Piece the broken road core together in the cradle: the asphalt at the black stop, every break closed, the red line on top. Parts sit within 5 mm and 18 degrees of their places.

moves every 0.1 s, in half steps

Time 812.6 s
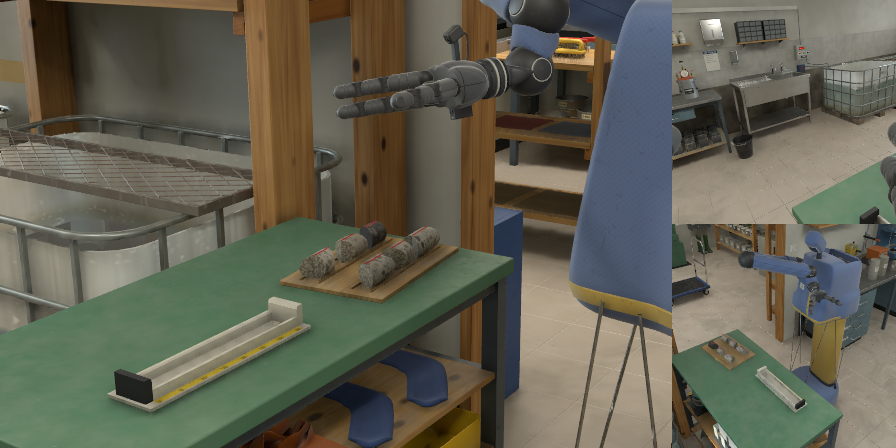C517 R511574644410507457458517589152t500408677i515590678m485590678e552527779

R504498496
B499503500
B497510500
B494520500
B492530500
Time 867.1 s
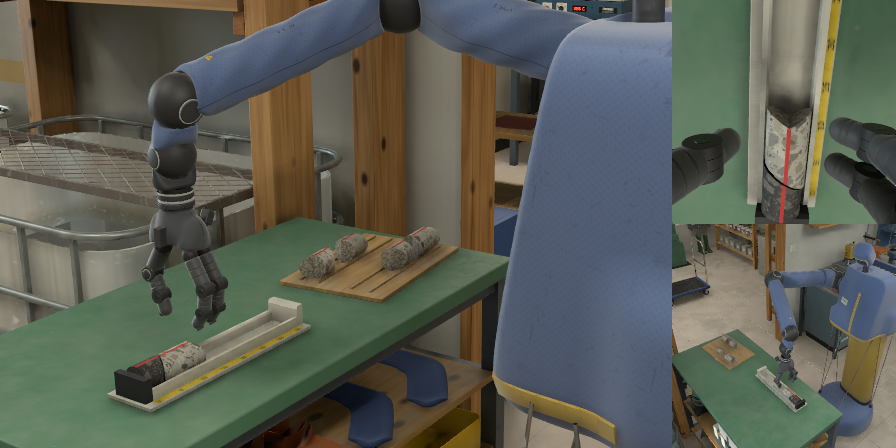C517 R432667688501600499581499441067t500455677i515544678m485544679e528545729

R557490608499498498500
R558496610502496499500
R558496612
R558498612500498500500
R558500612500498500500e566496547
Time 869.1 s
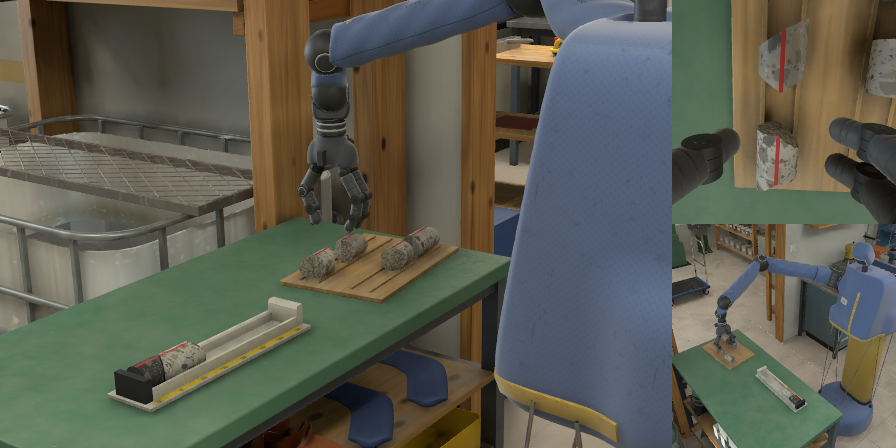C517 R494667812500600499586499449067t500454677i515544678m485544678e589546767

R535512565
R528516551
R518518531
R509518513
R504508503e492522502
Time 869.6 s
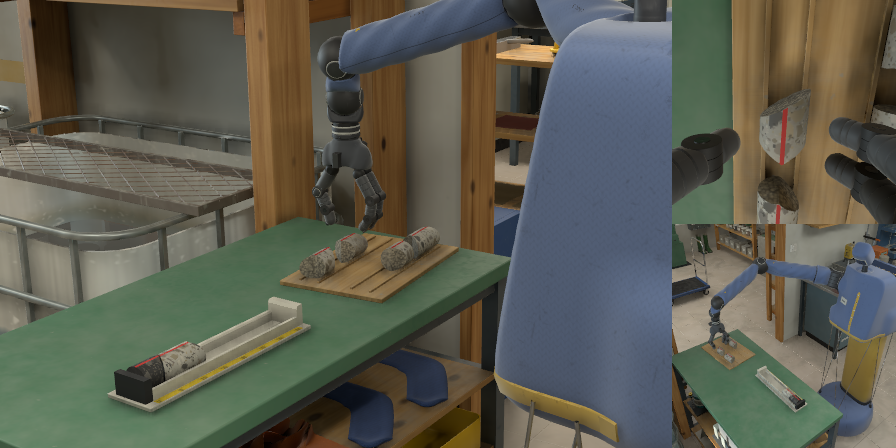C517 R501672825500600499586499450067t500454677i515544678m485544678e589551768

Re492520502
hold
hold
hold
hold
R500504496t500501500i500499500
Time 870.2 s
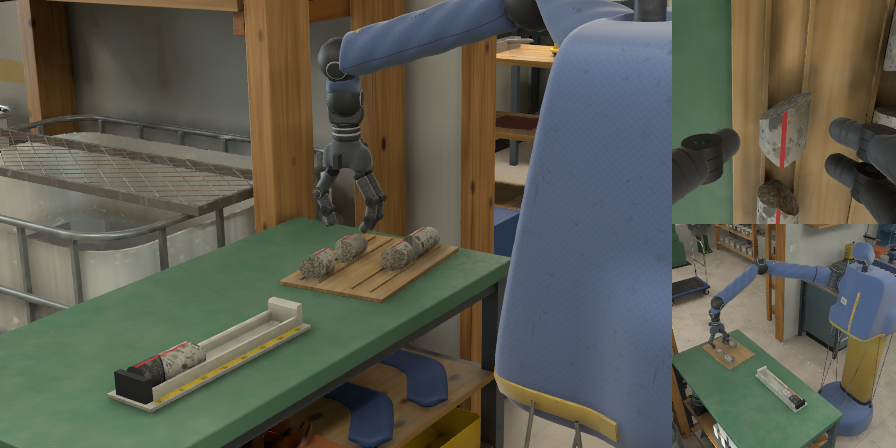C517 R501672825500600500586500450067t500454677i515544678m485544678e590552769

R498512496t500507499i500494499m500495500
R497524495t500503500i500496500m500497500
R497530495t500506499i500495499m500495499
R500532496t500515497i500489498m500488498
R500528496t500503500i500498500m500498500
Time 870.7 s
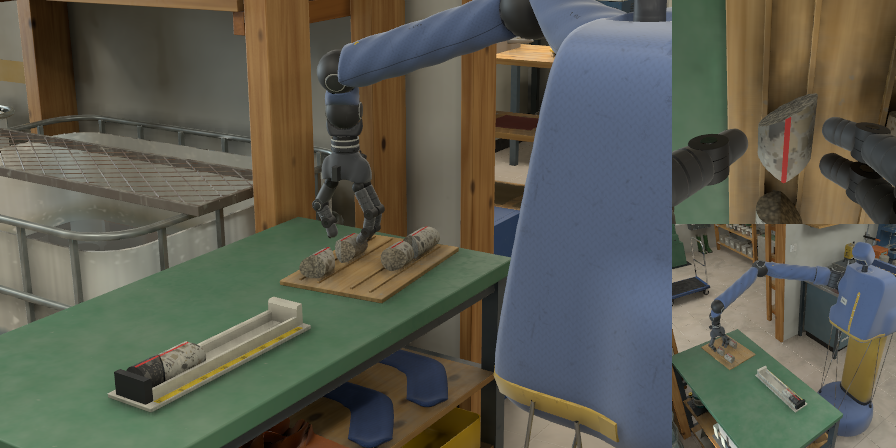C517 R500679825501600500586499450056t500461676i515539678m485540677e589556769

R500522496t500495501i500503501m500502501
R501514497
R501504497e494522501
hold
hold
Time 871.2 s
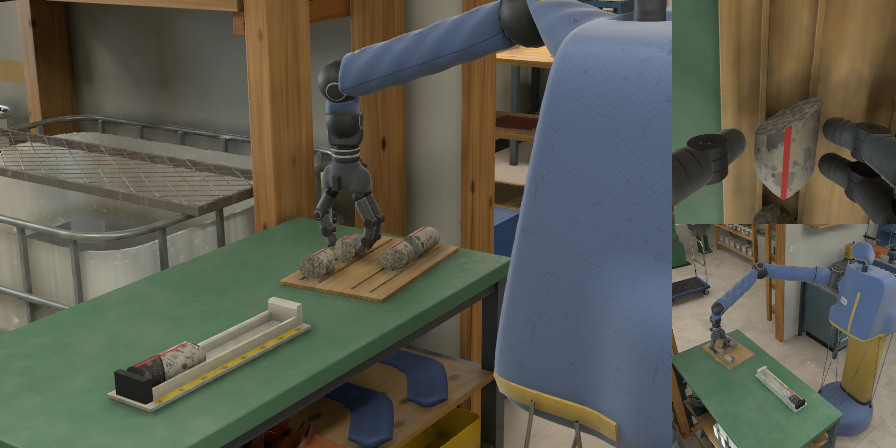C517 R500684825500600500586500450057t500459676i515539678m485539678e589559769

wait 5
Rt500505500i500495500m500495500
hold
Ri500495500m500495500
Rt500505500i500495500m500495500
R500496496t500505500i500499500m500501500
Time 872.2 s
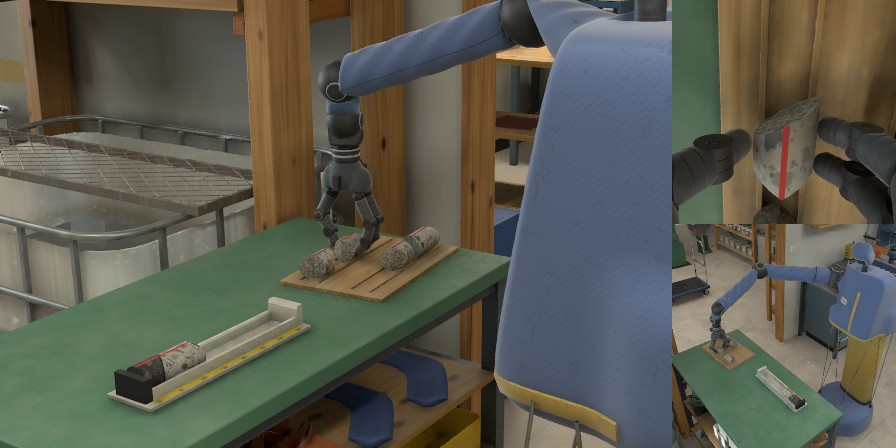C517 R500684825500600500586500450047t500464676i515534678m485534678e589559769

Rt500505500i500501500m500501500
Rt500504499i500496499m500496499
Rt500512497i500487497m500488498
Rt500520493i500479494m500481495
Rt500522492i500479494m500481495
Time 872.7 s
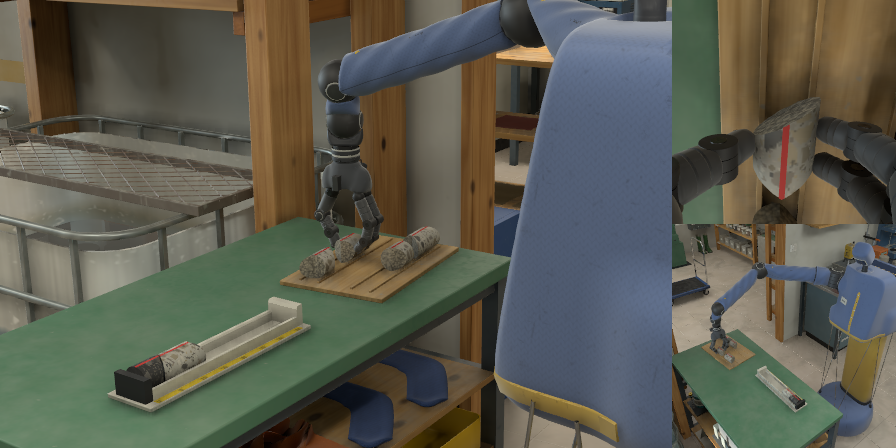C517 R500684824500600500586500450042t500467676i515532678m485533678e589559769

R501490497t500524492m500481495
R501480497i500480494
R501462497
R500440496
R495422487
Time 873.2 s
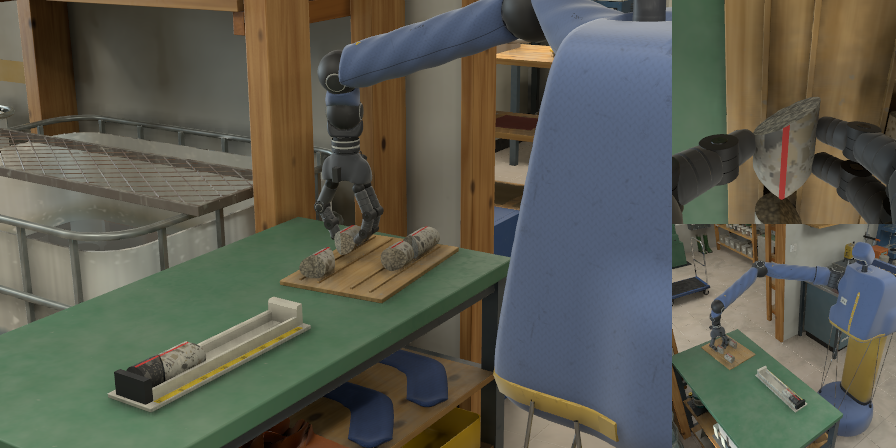C517 R500679825500600500586500450042t500468676i515532678m485532678e590556769

R487420471
R476434447
R462456421500502500500
R452474401
R448488387499502498500e470494490
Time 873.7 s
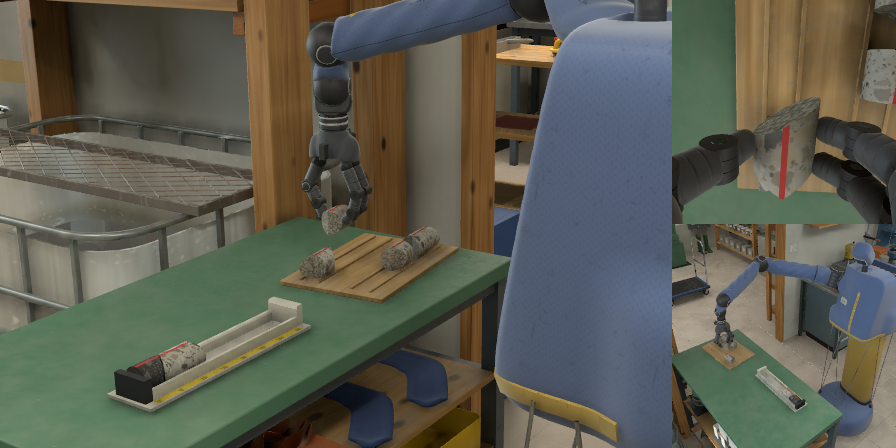C517 R492663808500600501586501449042t500468676i515532678m485532678e591547768

R445494382e465496488
R444494380498504501500e463502489
R443494379498504501500e458504488
R444496380e453506486
R443496379498502501500e447508484
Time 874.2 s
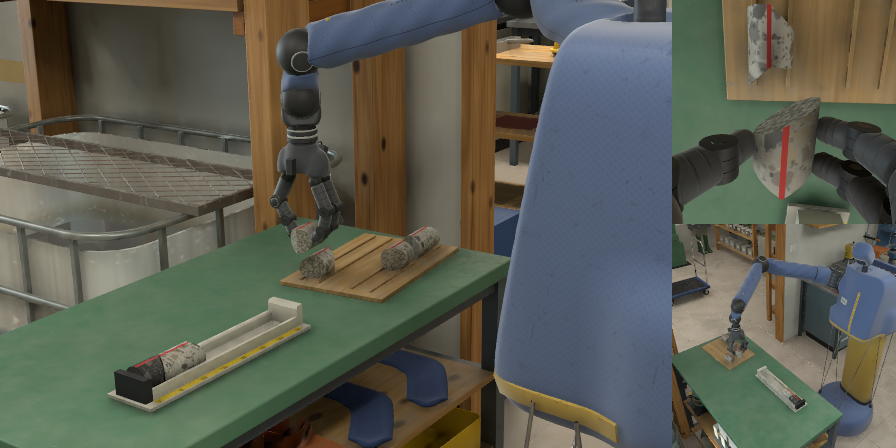C517 R478663777500600501585500447042t500468676i515532678m485532678e582546765

R444496380497504499500e443506480
R444496380499504498500e439508477
R444496380500504500500e431484465
R445496382e431476461
R444492380498502501500e429490462
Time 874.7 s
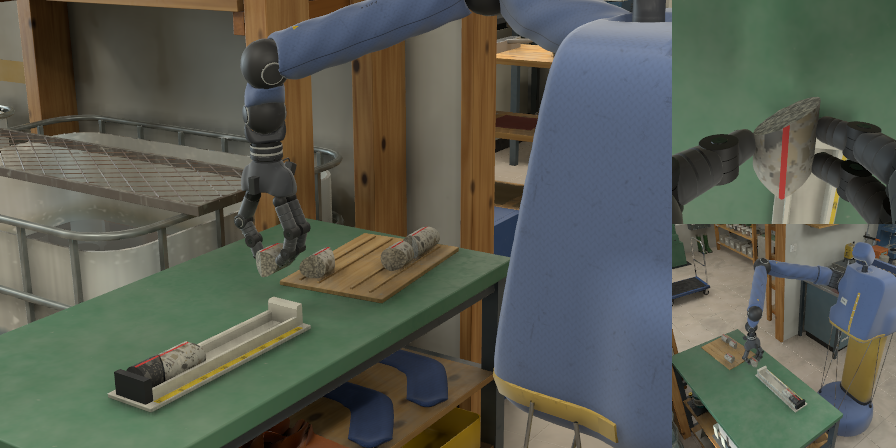C517 R464663748500600501583500444042t500468676i515532678m485532678e565542757

R447494381e430506464
R445496382498504501500e428510460
R445498382e427512456
R445498382500502500500e427514454
R449500389500502500500e428514451
